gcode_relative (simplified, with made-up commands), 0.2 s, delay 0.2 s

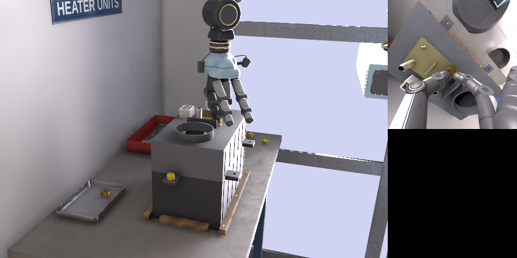R 550 117 282, 0 -1 -100, -67 74 0, 5, tips 0 -17 176, 30 125 157, 0 12 176, -30 125 157. Base. Camera 276 1221 651, 28 -89 -35, -95 -30 2

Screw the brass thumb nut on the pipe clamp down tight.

G91 G1 X0.0 Y-0.2 Z0.4 A0.2 B0.1 C-25.9 S0.0
M100 (thumb) 0.0 5.3 -2.2
M100 (index) 0.0 -6.7 5.7
M100 (middle) 0.0 -9.0 -4.1
M100 (ring) 0.0 -7.1 6.1
